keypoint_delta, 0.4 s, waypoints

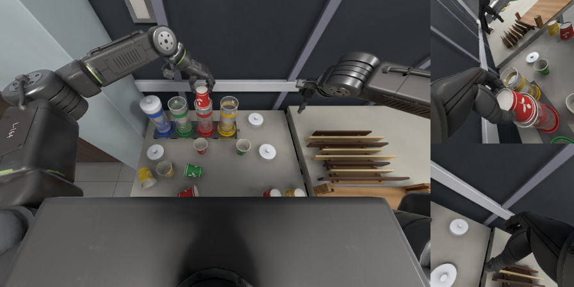R 301 383 361, 0 100 0, 30 0 95, 74, tips 13 -4 105, 17 83 105, 3 83 105, -11 84 102, -23 83 88. L -49 401 433, 1 100 2, -99 1 -10, 42, tips 13 -8 104, 18 -63 105, 3 -63 105, -10 -57 102, -23 -59 92. Base. Head 0 63. Camera 648, 0 89 45, 100 0 0

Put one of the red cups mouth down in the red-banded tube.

R501500501499501495501501504t500500500m500500500r500500500l500500500 L500552500496500500504500500t500501500i500499500m500499500r500499500l500500500 B500500500 E500499
